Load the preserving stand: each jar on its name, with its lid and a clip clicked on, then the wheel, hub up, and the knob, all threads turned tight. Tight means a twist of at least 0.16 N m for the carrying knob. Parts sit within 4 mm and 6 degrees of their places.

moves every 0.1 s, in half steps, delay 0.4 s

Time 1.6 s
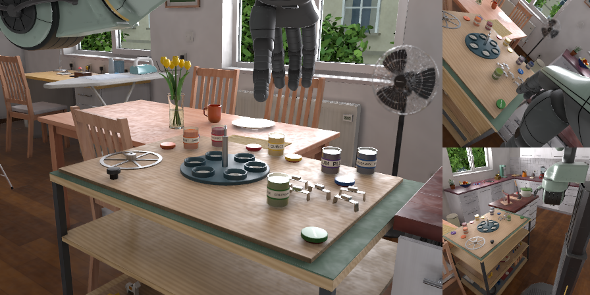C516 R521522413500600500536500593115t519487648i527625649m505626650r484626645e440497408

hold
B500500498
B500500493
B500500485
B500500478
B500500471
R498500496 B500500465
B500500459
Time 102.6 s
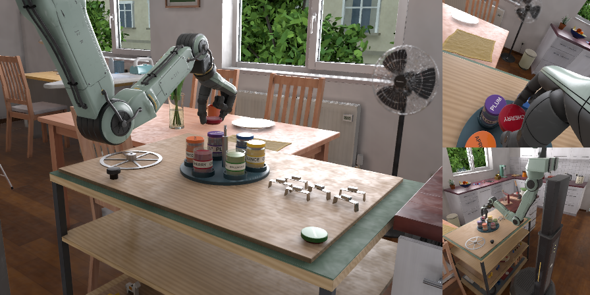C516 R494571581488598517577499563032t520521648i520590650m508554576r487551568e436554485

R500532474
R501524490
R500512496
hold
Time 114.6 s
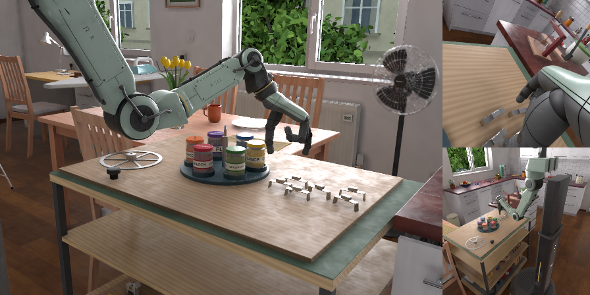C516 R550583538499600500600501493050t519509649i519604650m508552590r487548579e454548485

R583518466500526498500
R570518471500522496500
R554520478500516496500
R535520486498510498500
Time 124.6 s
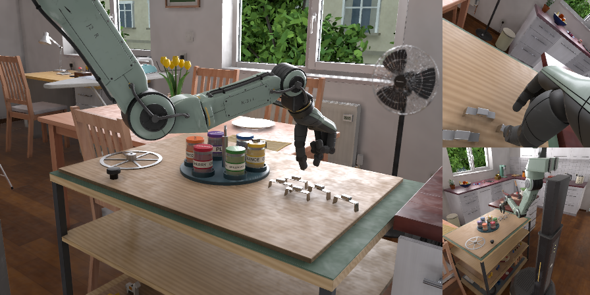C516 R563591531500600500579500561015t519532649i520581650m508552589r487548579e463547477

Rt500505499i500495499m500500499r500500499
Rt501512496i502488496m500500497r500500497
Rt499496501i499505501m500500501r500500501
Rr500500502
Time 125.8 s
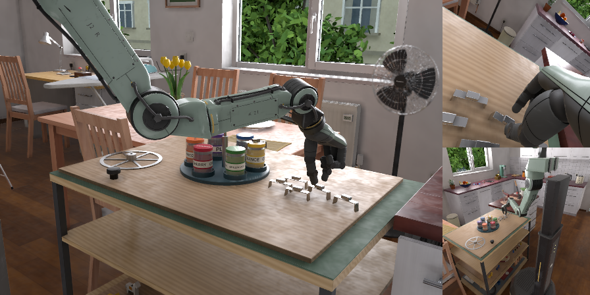C516 R567599525500600500579500562011t519535648i521577650m508552590r487548580e466546474

Rt500503500
Rt500503500i500496500
Rt501502499i501497499
Rt501508497i501492497m500500497r500500497
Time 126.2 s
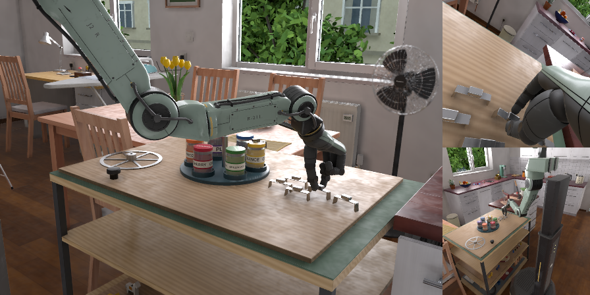C516 R567603525500600500579500561003t519540648i521574650m508552589r487548580e465546474

Rt501513495i502487495m500500496r500500496
Rt501514496
Rm500500496r500500496
Rm500500496
Rm500500496r500500497
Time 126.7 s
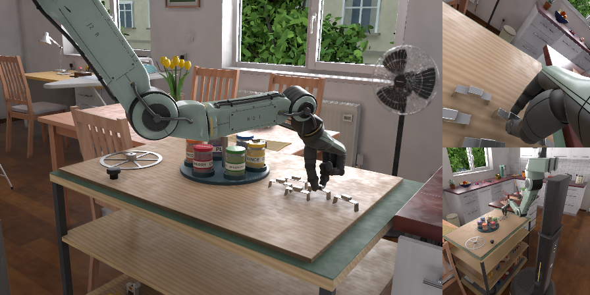C516 R567603525500600500579500561001t519541648i522571650m508552589r487548579e465546474

Rm500500496r500501497
hold
Rt502512496m500500496r500501497
hold
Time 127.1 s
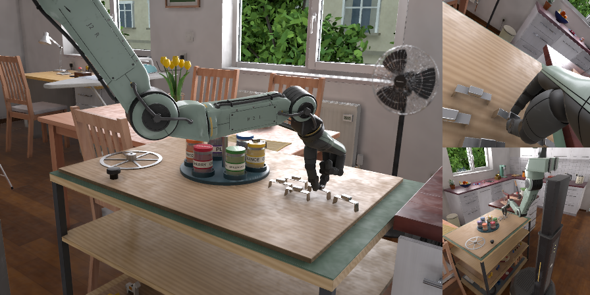C516 R567603525500600500579500561000t519543648i521571649m508553584r487549574e465546474

Rm500500497r500501497
Rm500501498
R498496502
R492478503m500501499r500501499
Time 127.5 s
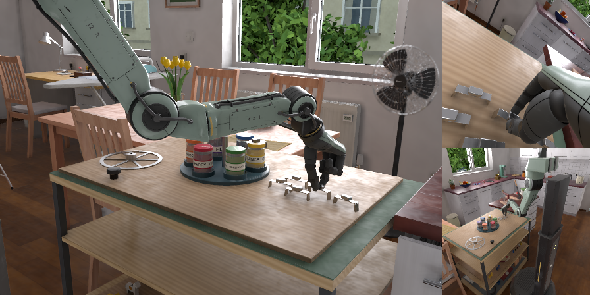C516 R567603525500600500579500561000t519543648i521571649m508553580r487550571e465546474

R483458509
R463444519
R442438530
R425440539500498502500
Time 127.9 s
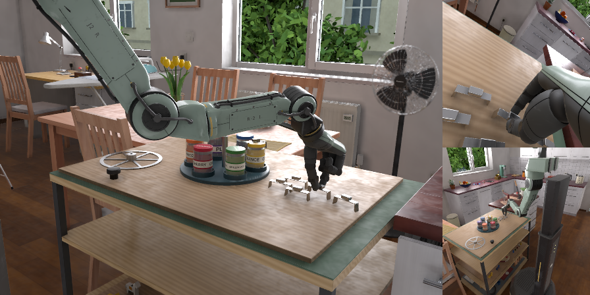C516 R567602525500600500579500561000t519543648i521571649m508554577r487551568e465546474

R417446544
R414454546498498502500
R412460546
R410464546500498502500
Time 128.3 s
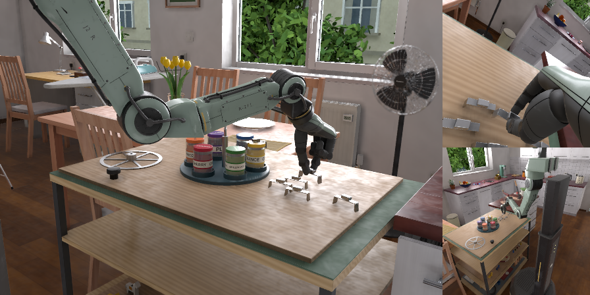C516 R559591529501600500579499561001t519543648i521571649m508554576r487551568e459549475

R410466548
R410470548500498502500
R414476546
R425488539500498502500
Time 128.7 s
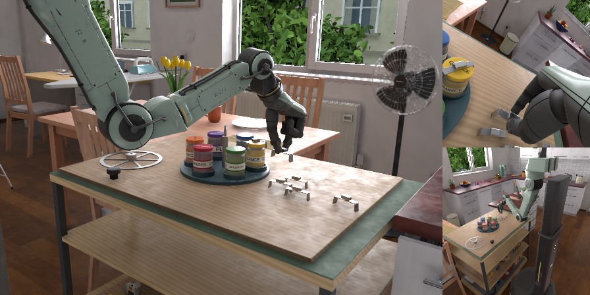C516 R540580539501600500578500562001t519543648i521571649m508554576r487551568e450552476

R442498532
R463510519
R483514509
R494510504
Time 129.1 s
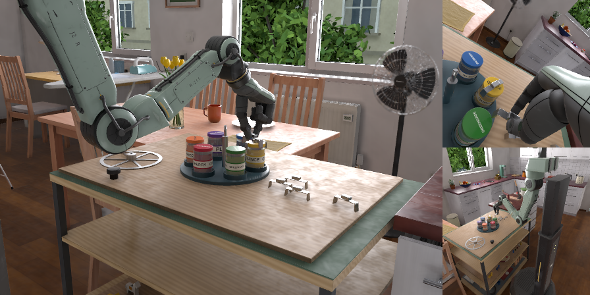C516 R521573549501600500578500563001t519543648i521571649m508554576r487551568e441555477

hold
hold
R500502500
R500508500
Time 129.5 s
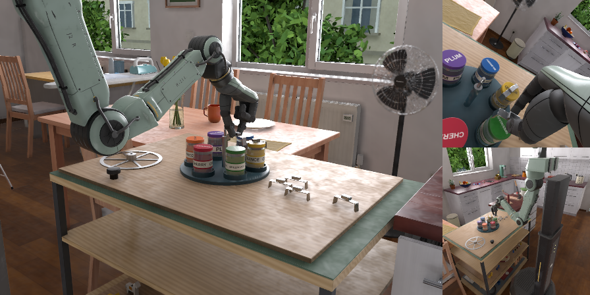C516 R512575554500600500577500563001t519543648i521571649m508554576r487551568e437556477

R500516500
R500522500
R500526500
R500524500
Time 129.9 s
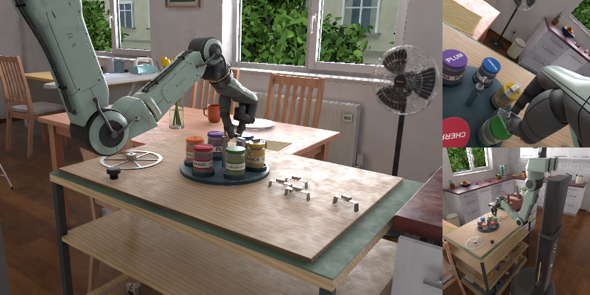C516 R511575554500600500577500563001t519543648i521571649m508554576r487551568e437556477

R500518500t502509497i501491497
R500512500t501503499i501497499
Rt500499500i500501500
R500502498
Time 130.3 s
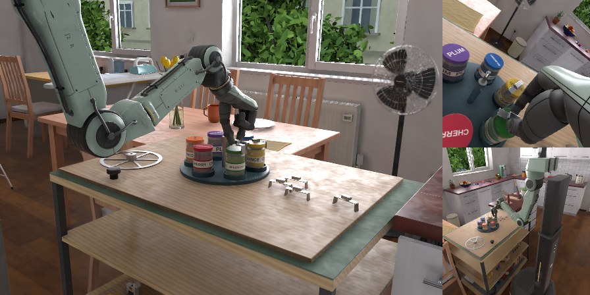C516 R511581554500600500577501563001t519543648i521571649m508554576r487551568e435556476

Ri500501500
Rt500499500i500501500
Rt500497500i499503500
Rt500496500i499504500
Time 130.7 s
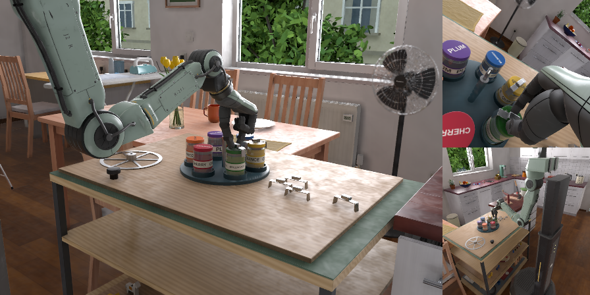C516 R511583554500600500577500563002t519541648i522572650m508554576r487551568e435557475

Ri499505500
R500498502t500499500
R502486502i499503500
R504472502t500499500i500501500m500500502r500499502
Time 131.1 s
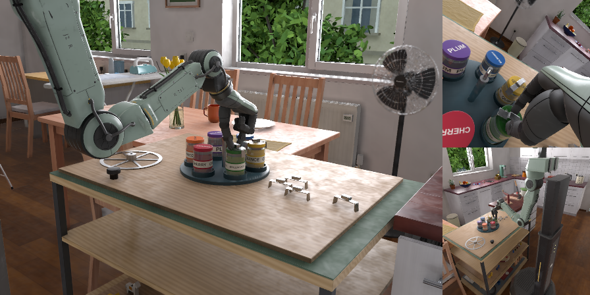C516 R511583554500600500577500563005t519539648i521573649m508554576r487551568e434557475

R502478500t500498500m500498505r500499506
Ri500500501m500499509r500497508
Rm500500506r500498508
Rt501500501i500501501m500500509r500499507
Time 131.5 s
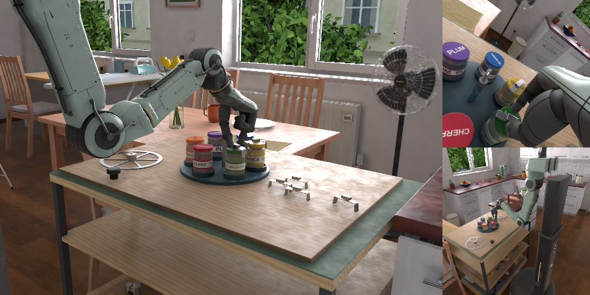C516 R512581554500600500577500563009t519537648i521578649m508554576r487551568e435557475

Rt501503501i500497500
Ri501494500
Rt500505500
Rt500505500i501494500
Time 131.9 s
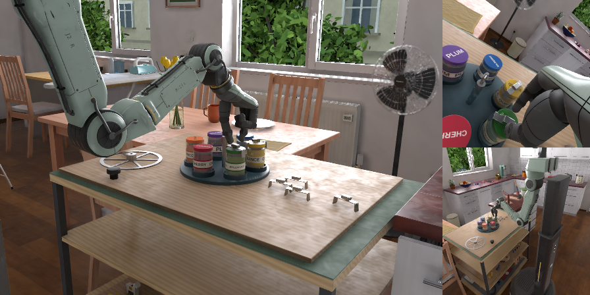C516 R512579554500600500577500563011t519535648i521578650m508553584r487548576e436556476

Rt500505500i500494500
Rt500505500i500494500
Rt500505500i501494500
Rt500505500i501494500
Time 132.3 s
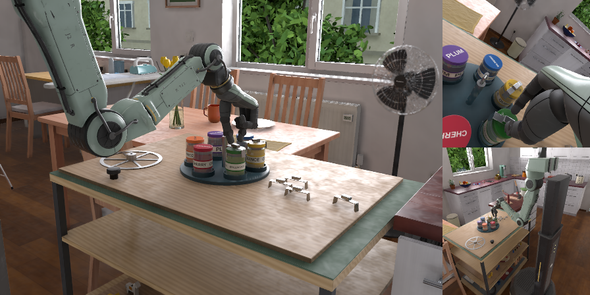C516 R512579554500600500577500563004t520539649i522573650m508552590r487549580e436556476

Rt500505500i501495500
R500502500t500504498i501495498
R500508500t501516494i502483494m500500497r500500498
R500516500t502520492i504479492m500499496r500500496
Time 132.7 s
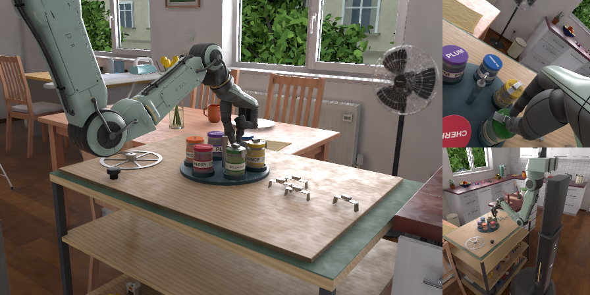C516 R512579554500600500577500563000t520545649i522566651m508552590r487549580e436556476

R500520500t501512497i502488496
R498526500t501513496i502488496m500500496r500500496
R498532500t503526490i505475489m500500496r500500497
R500538500t505537482i507463480m500500496r500500497
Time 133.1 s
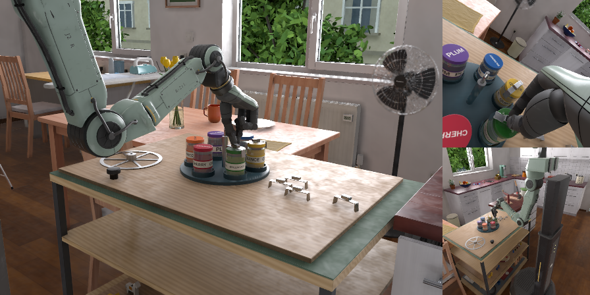C516 R512580554500600500577500563000t519549648i522562650m508552588r487549579e436556476

Rt504526489i505474488m500500496r500501497
R500534500t503523491i504478490r500501497
R500522500t503523491i504477490m500501498
R500508500t505537482i507464480m500501498r500501498
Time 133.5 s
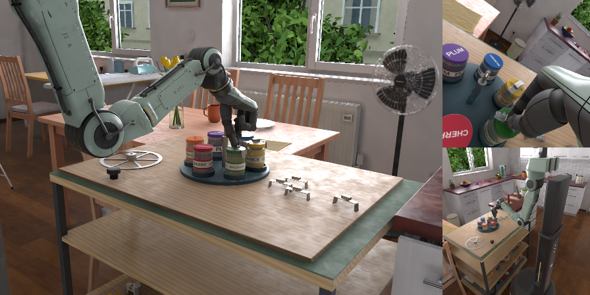C516 R512581554501600501577499563000t519549648i523561650m508552583r487549574e435556475

R500498500m500501498r500501498
R500488500t506535483i507465481m500501497r500501498
R500488500t506535483i507464481
Rr500501499
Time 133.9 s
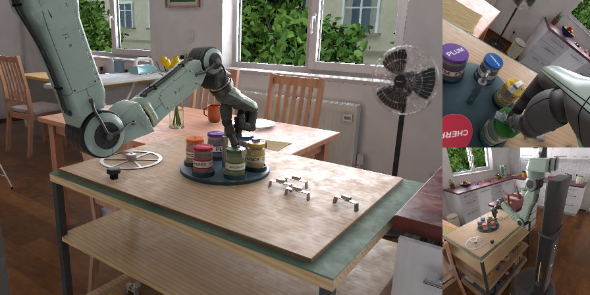C516 R512581554500600500577500563000t519550648i523561650m508552580r487550571e435556475

Rt506532485i506468483
R500500500t504517494i503483493m500500501r500500501
Rt504520492i503480491m500500502r500499502
R502498498t506536482i507464480r500499501
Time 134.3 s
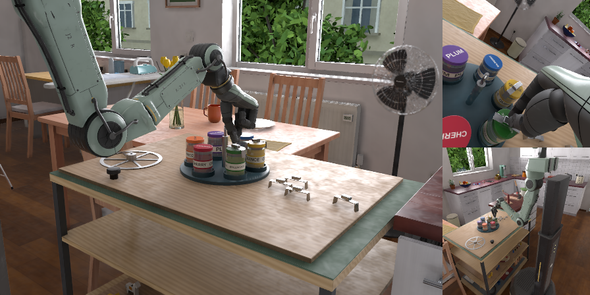C516 R512579554500600500577500563000t518551648i523561650m508554577r487551569e436556476

R511494493500506500500m500500499r500500499
R523492484500516500500t504528487i503471486m500500497r500501497
R536496475500524500500t505520491i504479491
R548502467500532500500t504515493i504484493
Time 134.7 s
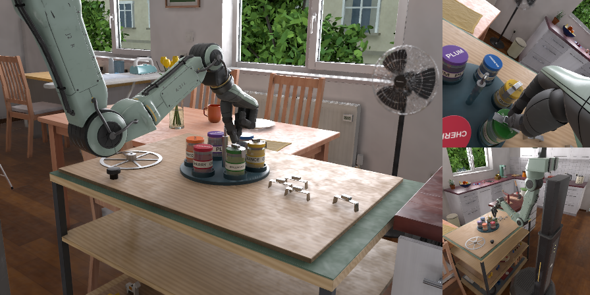C516 R512579554500600500577500563000t519550648i525561650m508554578r487551570e436556476

R553506464500536500500t503499498i502500499m500499503r500499502
R555508462500536498500t502472501i499529503m500499507r500497508
R555510462498534498500t500458502i493545502m500497510r500498507
R555512462498534500500t500459501i495541500m500498509r500499507
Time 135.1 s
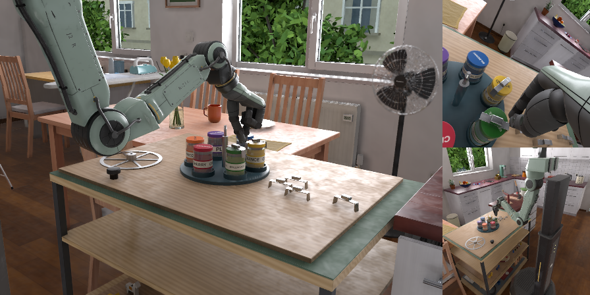C516 R518578550499600500586500552000t516551648i522562650m508554575r487552567e437556477

R555512464500536500500t500477499i497521497m500501508r500499507
R555512464500536498500
R553512462498536498500i499501499
R553512462498536500500t501500500i500499500
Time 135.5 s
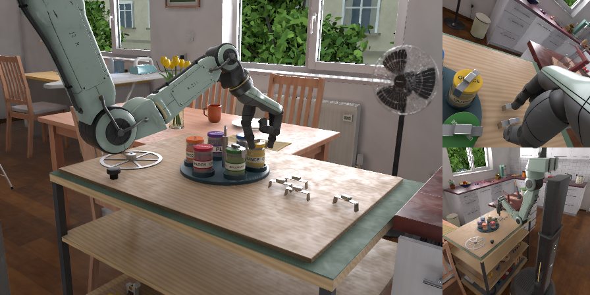C516 R530580541499600500596500527032t518521649i522594653m508551584r487549574e441555477

R553512464500536500500i500499500
R555512464500536498500
R555514462498536498500
R555512462498534498500t500501501
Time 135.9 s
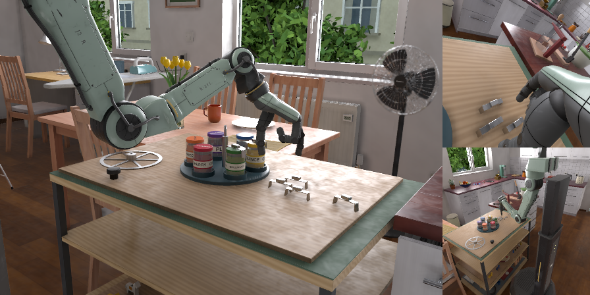C516 R543583533499600500600501499053t518507648i520606650m508553590r487548580e446553480

R555512462500534500500i499499500
R553512464500536500500
R553514462498536500500t500501500
R553516464498536498500
